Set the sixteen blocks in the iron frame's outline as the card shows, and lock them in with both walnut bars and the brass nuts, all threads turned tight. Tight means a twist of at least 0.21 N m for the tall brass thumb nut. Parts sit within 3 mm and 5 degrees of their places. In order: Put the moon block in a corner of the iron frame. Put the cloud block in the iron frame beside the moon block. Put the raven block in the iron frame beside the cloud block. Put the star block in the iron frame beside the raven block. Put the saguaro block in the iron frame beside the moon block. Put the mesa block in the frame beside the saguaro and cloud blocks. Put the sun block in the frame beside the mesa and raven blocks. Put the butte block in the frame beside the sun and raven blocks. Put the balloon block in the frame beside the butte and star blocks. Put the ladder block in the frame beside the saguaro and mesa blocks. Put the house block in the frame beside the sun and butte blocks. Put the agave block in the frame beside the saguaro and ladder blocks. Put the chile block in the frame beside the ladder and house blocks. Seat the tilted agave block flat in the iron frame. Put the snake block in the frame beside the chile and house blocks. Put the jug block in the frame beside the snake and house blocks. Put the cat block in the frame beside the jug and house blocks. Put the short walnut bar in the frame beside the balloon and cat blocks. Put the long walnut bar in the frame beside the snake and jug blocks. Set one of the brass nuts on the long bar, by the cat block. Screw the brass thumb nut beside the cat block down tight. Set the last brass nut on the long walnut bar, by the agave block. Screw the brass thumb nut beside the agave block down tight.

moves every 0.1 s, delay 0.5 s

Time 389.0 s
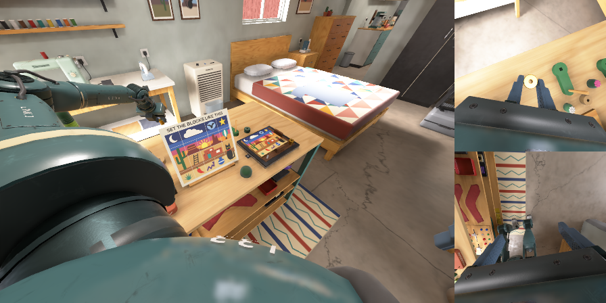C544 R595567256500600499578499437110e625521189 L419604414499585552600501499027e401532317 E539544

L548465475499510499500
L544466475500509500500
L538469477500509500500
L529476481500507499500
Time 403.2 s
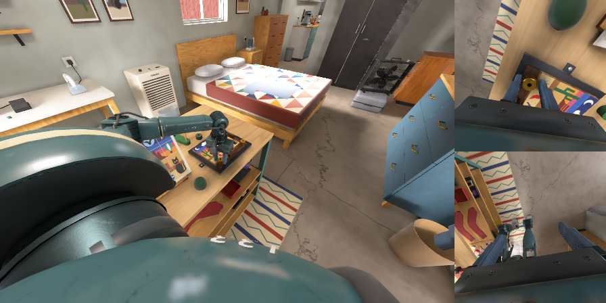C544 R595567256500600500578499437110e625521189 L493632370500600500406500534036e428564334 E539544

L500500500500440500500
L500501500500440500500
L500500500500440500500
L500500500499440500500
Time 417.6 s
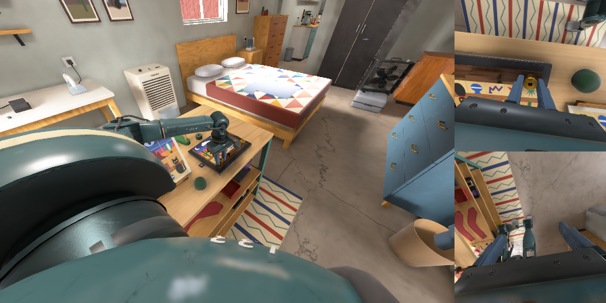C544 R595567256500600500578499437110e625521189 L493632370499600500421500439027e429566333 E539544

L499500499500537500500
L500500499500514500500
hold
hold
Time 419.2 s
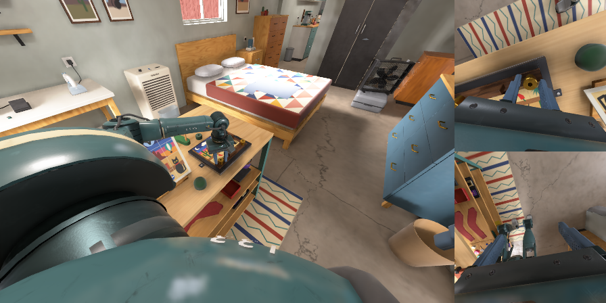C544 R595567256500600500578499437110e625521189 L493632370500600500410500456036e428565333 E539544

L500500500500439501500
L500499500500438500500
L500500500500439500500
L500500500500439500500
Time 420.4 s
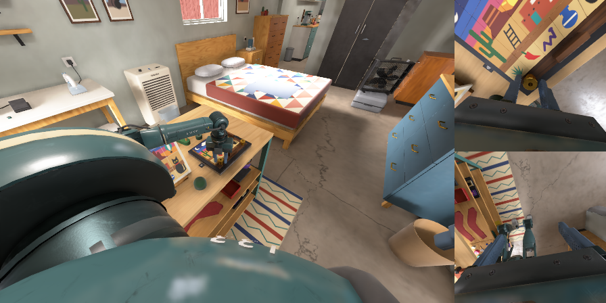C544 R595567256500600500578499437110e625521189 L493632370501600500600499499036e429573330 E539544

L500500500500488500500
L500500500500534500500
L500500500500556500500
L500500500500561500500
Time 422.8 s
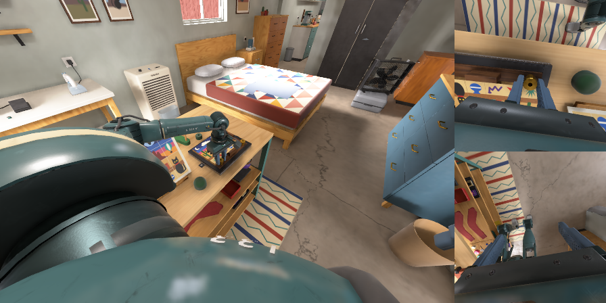C544 R595567256500600500578499437110e625521189 L493633370500600500429500429027e429566333 E539544

L500500500500538499500
L500500500500515499500
hold
hold
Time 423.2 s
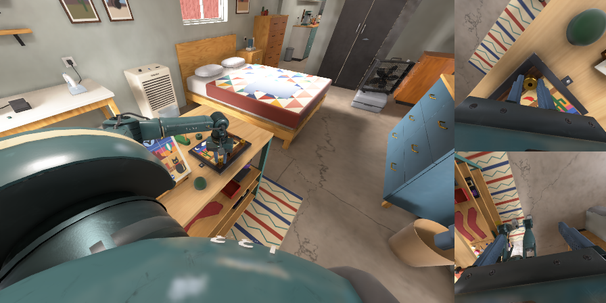C544 R595567256500600500578499437110e625521189 L493633370500600500402500521028e428564334 E539544

L500500500500476500510
L500500500500452500509
L500500500500442500500
L500500500499445500500
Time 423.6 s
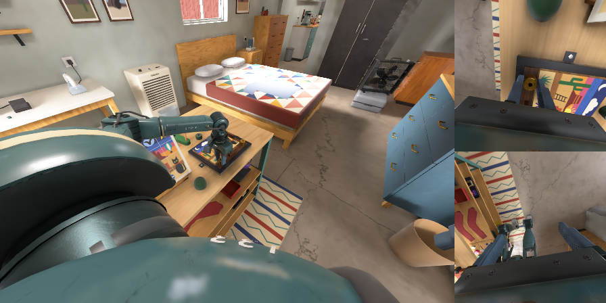C544 R595567256500600500578499437110e625521189 L493633370500600500428500569027e428563334 E539544

L500500500499464500500
L500500500500486500464
hold
hold
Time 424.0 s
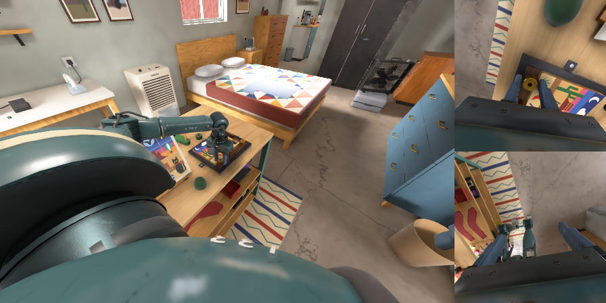C544 R595567256500600500578499437110e625521189 L493633370500600500409500541037e428564334 E539544

hold
L500500500500505500500
L500500500500525500500
L500500500500546500500
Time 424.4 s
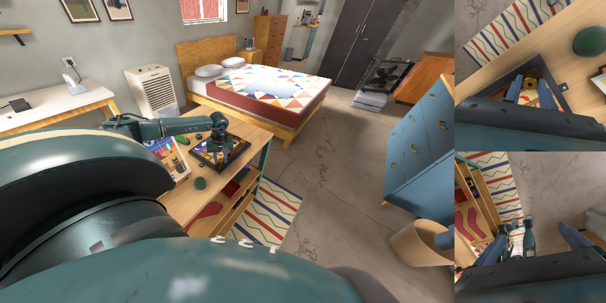C544 R595567256500600500578499437110e625521189 L493633370500600500401500489028e428565334 E539544

L500500500500549500500
L500500500500539500500
L500500500500522499500
hold
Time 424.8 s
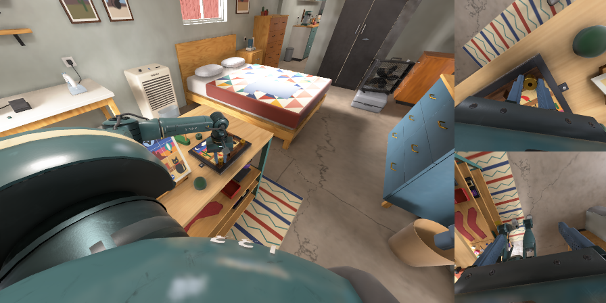C544 R595567256500600500578499437110e625521189 L493633370500600500400500491027e428565334 E539544

L500500500500502500500
hold
L500500500500501500513
hold
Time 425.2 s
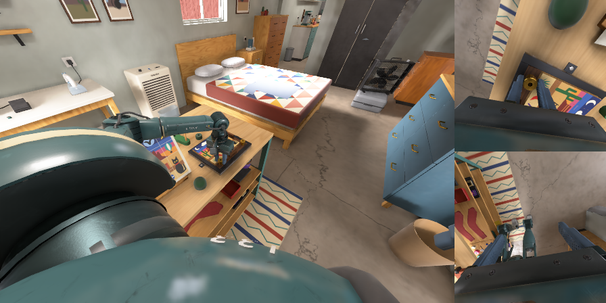C544 R595567256500600500578499437110e625521189 L493633370499600500411499545028e428564334 E539544

hold
hold
L500499500
L500495500
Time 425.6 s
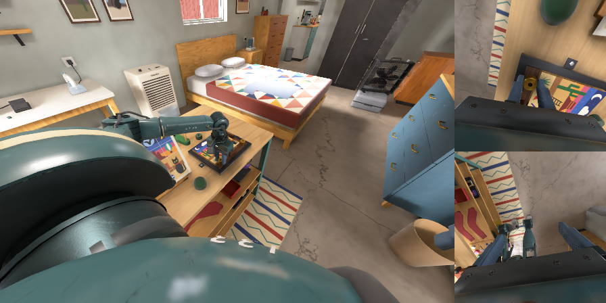C544 R595567256500600500578499437110e625521189 L493633370500600500417500555027e428564334 E539544

L500490500
L500485500
L500481499
L498478494
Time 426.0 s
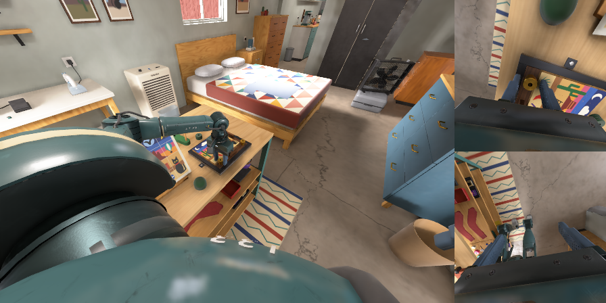C544 R595567256500600500578499437110e625521189 L493633370500600500417500556040e428564334 E539544

L496476488
L492472477
L489469466
L486469459
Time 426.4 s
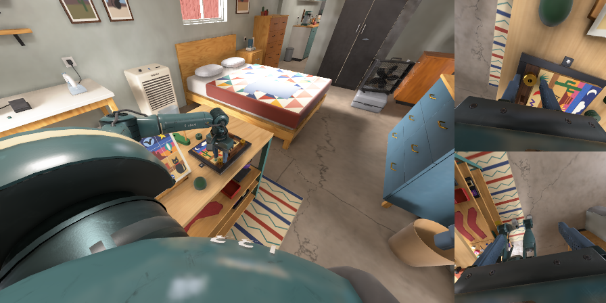C544 R595567256500600500578499437110e625521189 L493628370500600500417500556040e428562334 E539544

L487471459
L490479469
L494487480
L497494491
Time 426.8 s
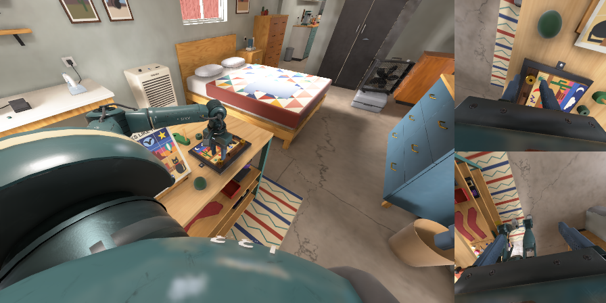C544 R595567256500600499578499437110e625521189 L491618365500600500417500556040e423557333 E539544

hold
hold
hold
hold
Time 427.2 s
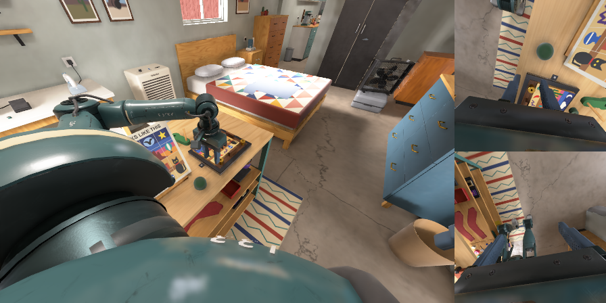C544 R595567256500600500578499437110e625521189 L486606348500600501417500556040e414550329 E539544

hold
L501501500
hold
hold
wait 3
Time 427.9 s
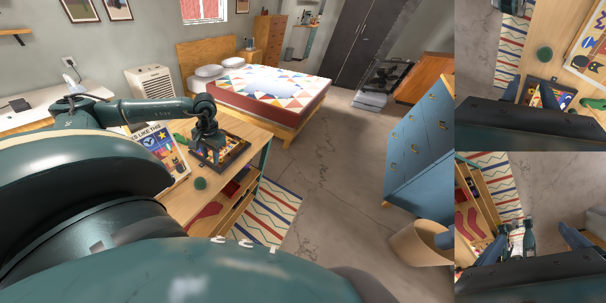C544 R595567256500600500578499437110e625521189 L485605347500600500417500556040e413549328 E539544

hold
hold
hold
hold
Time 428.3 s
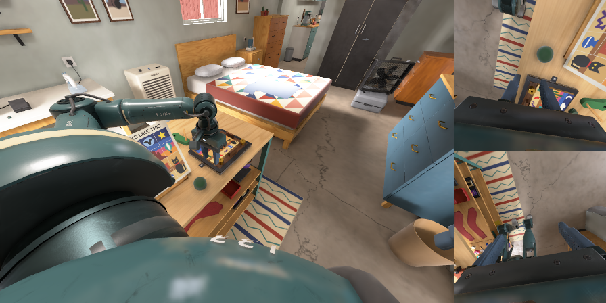C544 R595567256500600500578499437110e625521189 L486605347500600500417500556040e413549328 E539544

hold
hold
hold
hold
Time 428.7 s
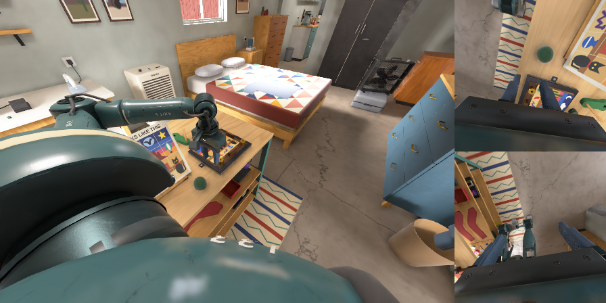C544 R595567256500600500578499437110e625521189 L486605347500600500417500556040e413549328 E539544

done
